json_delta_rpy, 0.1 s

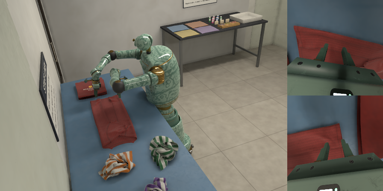R 600 -83 880, 18 2 -98, 14 -99 1, 39. L 398 39 906, -1 1 -100, -13 99 1, 44. Base. Camera 423 1905 1986, -11 -85 -51, -98 18 -9

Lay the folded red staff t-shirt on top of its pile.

{"right": {"position": {"x": 6.2, "y": 1.3, "z": -1.9}, "rotation": {"roll": 0.1, "pitch": -0.4, "yaw": 0.0}}, "left": {"position": {"x": 2.1, "y": -18.9, "z": -6.3}}}
